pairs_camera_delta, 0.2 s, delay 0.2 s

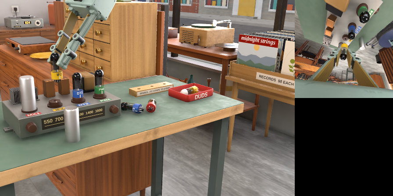R -254 -114 945, -41 89 -20, 80 25 -54, 27. Camera 393, 2 -95 -31

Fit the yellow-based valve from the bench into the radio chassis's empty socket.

position x=-10 y=+38 z=+5 rotation rx=-3.8 ry=+2.8 rz=+0.3 grip=-27
